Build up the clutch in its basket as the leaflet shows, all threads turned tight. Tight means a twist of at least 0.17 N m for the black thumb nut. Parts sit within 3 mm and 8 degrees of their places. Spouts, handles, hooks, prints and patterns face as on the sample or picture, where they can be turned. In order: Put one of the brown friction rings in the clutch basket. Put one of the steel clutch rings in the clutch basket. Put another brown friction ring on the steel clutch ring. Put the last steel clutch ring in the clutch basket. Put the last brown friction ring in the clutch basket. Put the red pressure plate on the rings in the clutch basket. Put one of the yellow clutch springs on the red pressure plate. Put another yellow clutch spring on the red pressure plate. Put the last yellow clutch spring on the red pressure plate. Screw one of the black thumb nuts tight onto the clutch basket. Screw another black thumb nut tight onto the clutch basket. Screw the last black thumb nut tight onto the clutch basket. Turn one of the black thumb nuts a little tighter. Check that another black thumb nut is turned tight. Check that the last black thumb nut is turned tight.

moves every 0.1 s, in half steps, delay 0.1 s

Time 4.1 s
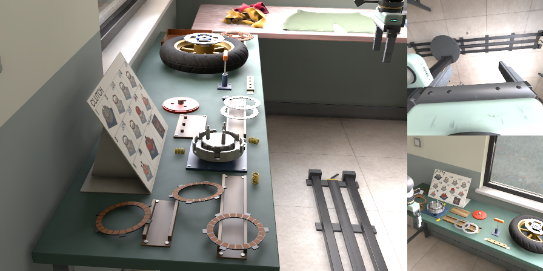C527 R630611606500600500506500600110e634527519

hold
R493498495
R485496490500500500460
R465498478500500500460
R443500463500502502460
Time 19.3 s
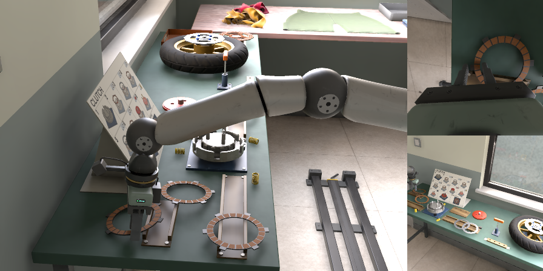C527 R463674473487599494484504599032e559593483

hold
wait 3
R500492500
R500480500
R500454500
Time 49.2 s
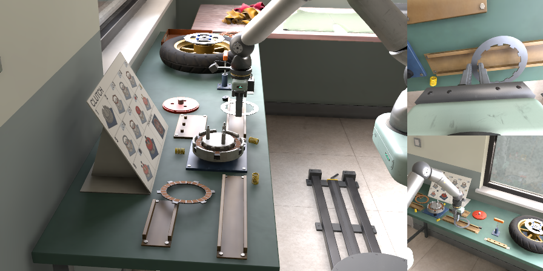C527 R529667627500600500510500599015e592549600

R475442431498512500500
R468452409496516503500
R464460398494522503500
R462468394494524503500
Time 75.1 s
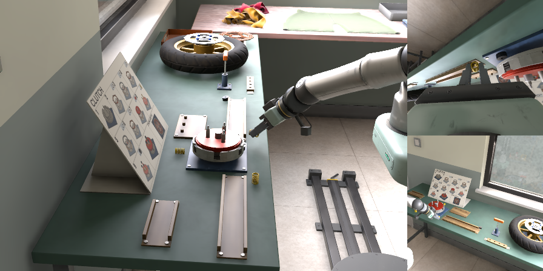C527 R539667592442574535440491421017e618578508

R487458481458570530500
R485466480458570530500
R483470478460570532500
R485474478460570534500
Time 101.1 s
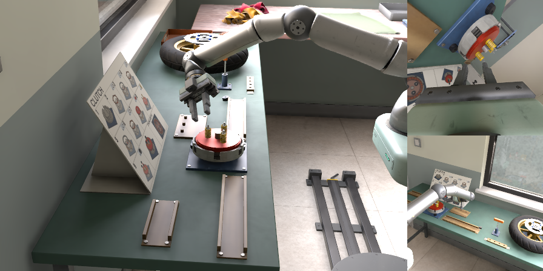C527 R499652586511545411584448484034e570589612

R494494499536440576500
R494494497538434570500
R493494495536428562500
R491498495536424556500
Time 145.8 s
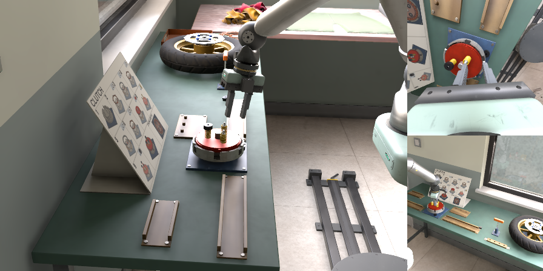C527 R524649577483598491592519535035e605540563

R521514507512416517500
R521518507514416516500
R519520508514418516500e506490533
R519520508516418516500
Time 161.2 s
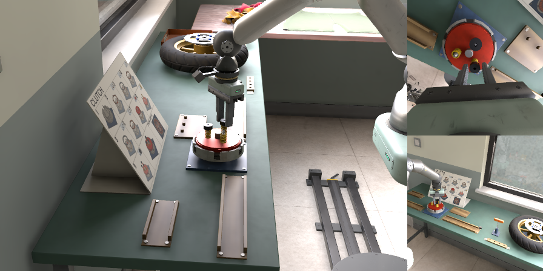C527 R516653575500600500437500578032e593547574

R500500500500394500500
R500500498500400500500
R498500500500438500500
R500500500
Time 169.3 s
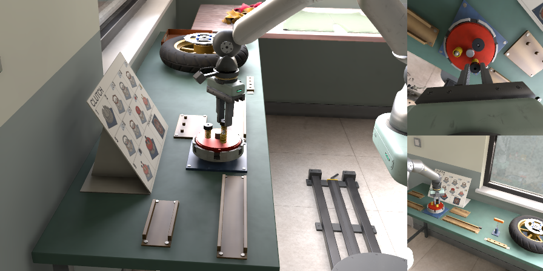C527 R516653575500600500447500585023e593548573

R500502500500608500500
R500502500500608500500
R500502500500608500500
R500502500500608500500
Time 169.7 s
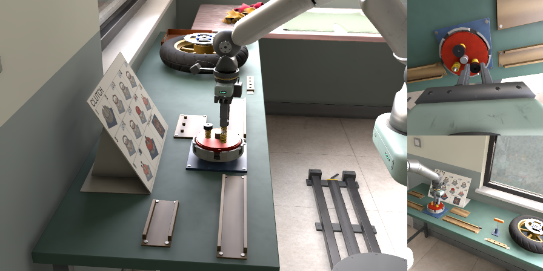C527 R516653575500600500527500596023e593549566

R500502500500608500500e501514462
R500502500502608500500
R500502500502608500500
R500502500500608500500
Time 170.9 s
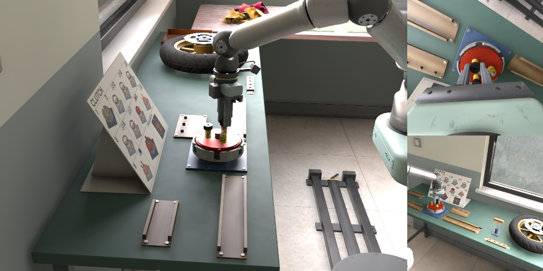C527 R516653575500600500536500407023e593561543

R500500500500608500500e497532466
R500500500500582500500
R500500500502538500500
R500500500502510500500
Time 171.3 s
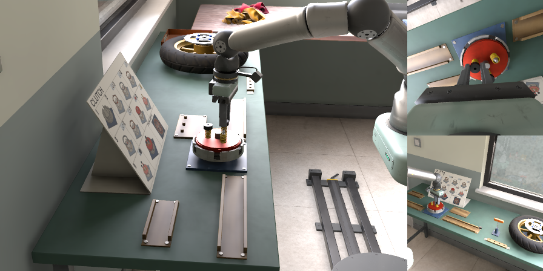C527 R516653575500600500469500405023e593566537

hold
hold
R500500500500500500510
R500500500500500500508
hold
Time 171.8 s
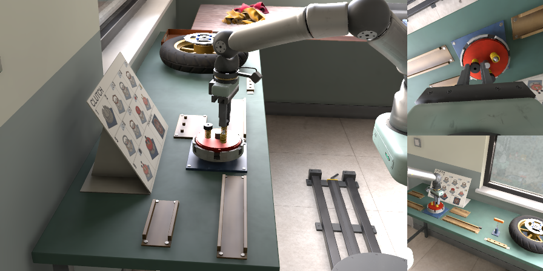C527 R516653575500600500467500405023e593567537

hold
R500500500500474500500
R500500500500430500500
R500500502500402500500
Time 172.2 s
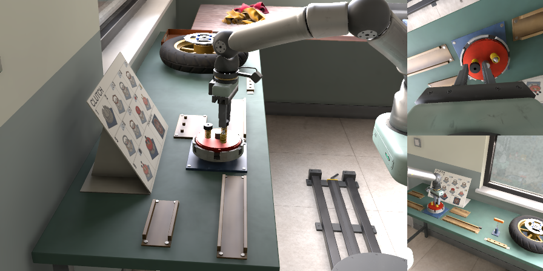C527 R516653575500600500475500403031e593566537

R500500502500394500500
R500500500500392500500
R500500500500392500500e501480526
R500500500500392500500
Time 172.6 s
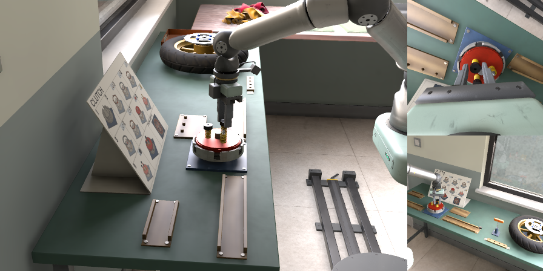C527 R516653575500600500552500414031e593560544

R500500500500392500500
R500498500500394500500
R500500500500394500500
R500500500500392500500
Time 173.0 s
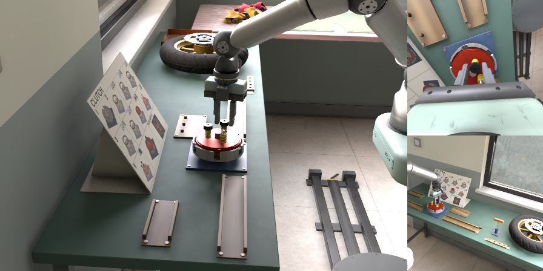C527 R516653575500600500598500481031e594555551

R500500500500392500500
R500500500500392498500e498488529
R500500500500394498500
R500500500500394500500
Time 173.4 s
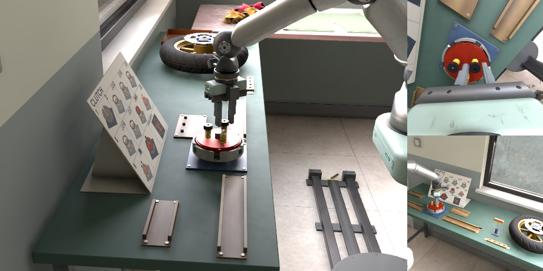C527 R516653575500600500580500560031e593552559

R500500500500392500500
R500500500500392500500
R500500500500392500500
R500500500500394500500
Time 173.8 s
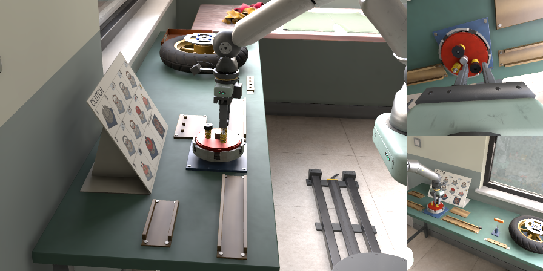C527 R516653575500600500510500600031e593549566

R500500500500394498500e497498527
R500500500500392498500
R500500500500392500500
R500500500500392500500
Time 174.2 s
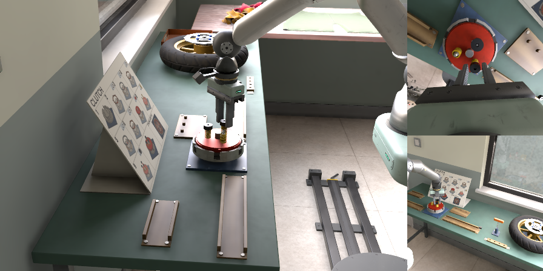C527 R516653575500600500433500574031e593548573

R500500500500392500500
R500500500498418500500
R500500500500462500500
R500500500
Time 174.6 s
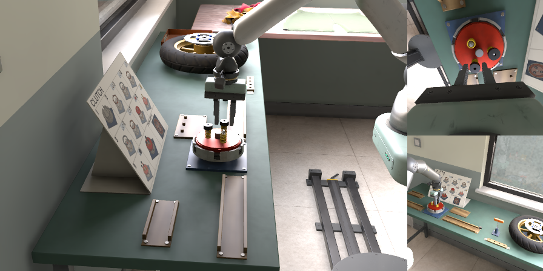C527 R516653575500600500400500508031e593547580

R500500498500500500500
R500500500498502500482
hold
R500500500500500500500
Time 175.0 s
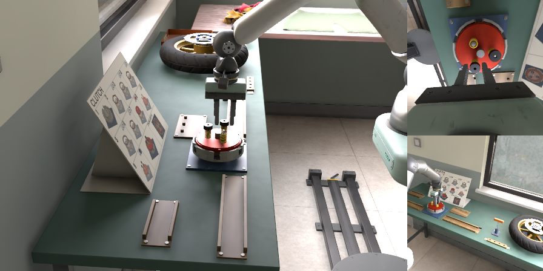C527 R516653575500600500400500504024e593547581

hold
R500500500500524500500
R500500500500570500500
R500500500500600500500e501502464
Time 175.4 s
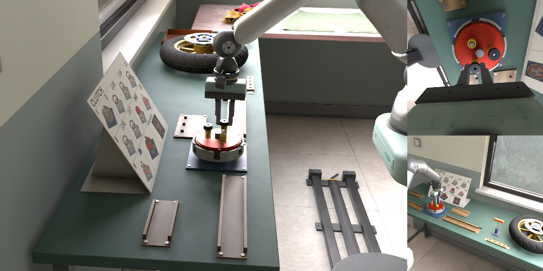C527 R516653575500600500402500520024e593547580

R500500500500606500500
R500500500500606500500
R500500500500608500500
R500500500500608500500
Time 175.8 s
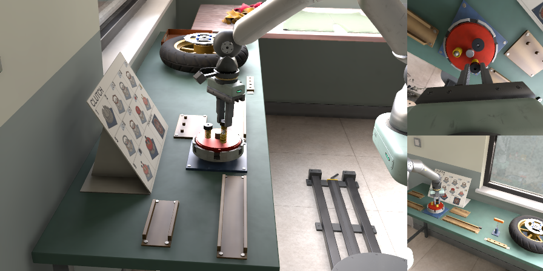C527 R516653575500600500448500585023e593548573

R500500500500608500500
R500500500500608500500
R500500500500608500500e501512462
R500500500500608500500
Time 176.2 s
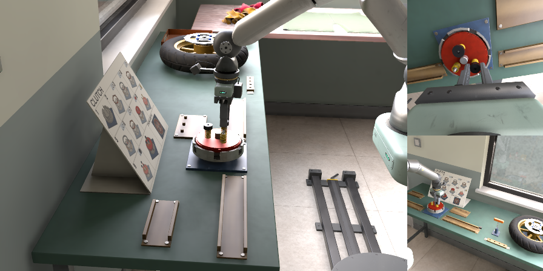C527 R516653575500600500528500596023e593549566

R500500500500608500500
R500500500500608500500
R500500500500608500500
R500500500500608500500
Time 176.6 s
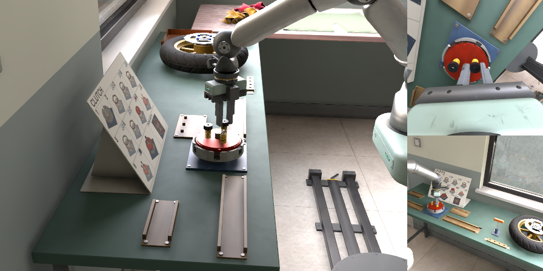C527 R516653575500600500590500543023e594552558

R500500500500606500500e499520462
R500500500500606500500
R500500500500608500500
R500500500500608500500
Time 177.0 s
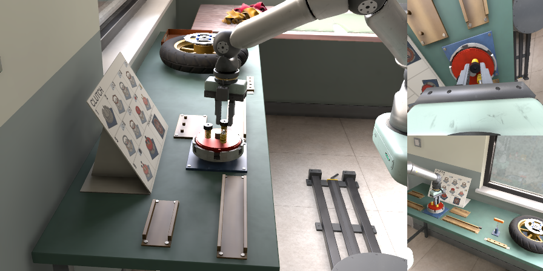C527 R516653575500600500593500463023e594556550

R500500500500608500500
R500500500500608500500
R500500500500608500500e497530466
R500500500500608500500
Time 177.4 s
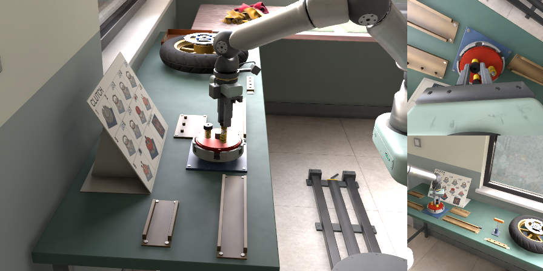C527 R516653575500600500535500406023e593560543

R500500500500608500500
R500500500500582500500
R500500500500538500500
hold
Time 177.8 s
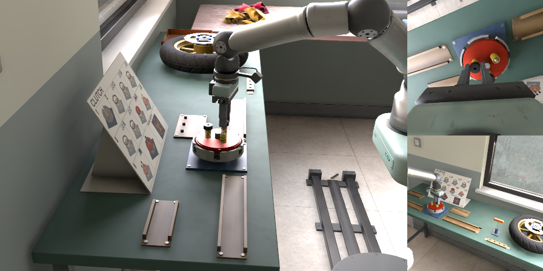C527 R516654575500600500468500405023e593566537

hold
R500500500500500498510
R500500500500500500509
hold
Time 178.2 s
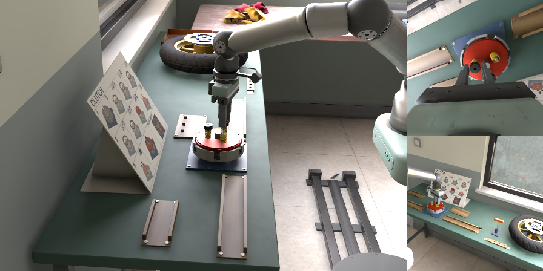C527 R516653575500600500467500406034e593567537

hold
R500500500500492498500
R500500500500454498500
R500500502500412500500e500482518
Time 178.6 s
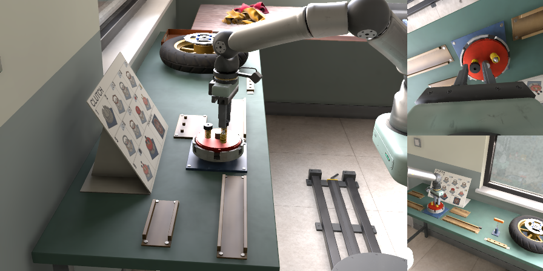C527 R516654575500600500474500403032e593566537

R500500502500394500500
R500500500500392500500
R500500500500392500500
R502500500500392500500
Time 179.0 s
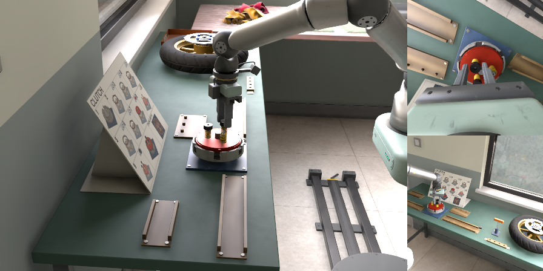C527 R516654575500600500551500414032e593561543

R500500500500392500500
R498500500500392500500e500482528
R500500500500392500500
R500500500500394500500
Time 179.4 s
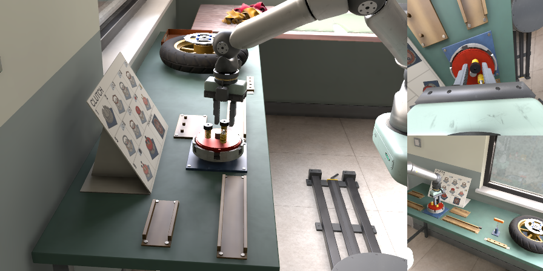C527 R516654575500600500598500480032e593556550

R500498502500392500500
R500500500500392498500
R500500500500392498500
R500500500500392500500e500488530
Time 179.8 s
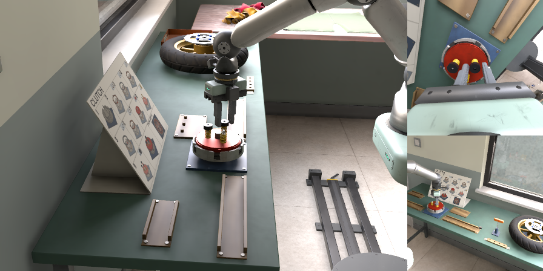C527 R516654575500600500580500559032e593552558

R500498500498394500500
R500500500500394500500
R498500500500392500500
R502500498500392498500
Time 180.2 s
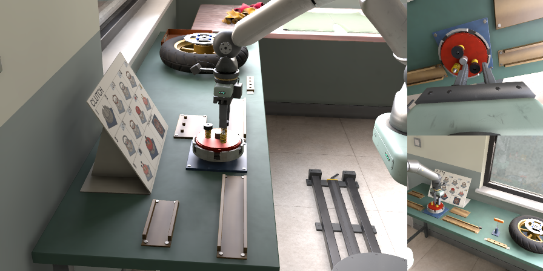C527 R516654575500600500510500599032e593549565

R500500500500394498500
R500500500500392500500e499496526
R500500500500392500500
R500500500500392500500
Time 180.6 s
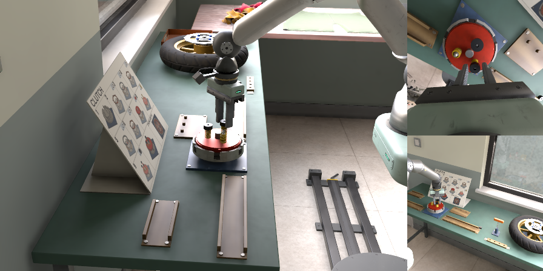C527 R516654575500600500433500574032e593548572

R500500502498392500500
R502500500500400500500
R500500500500440500500
R500500500500480500500
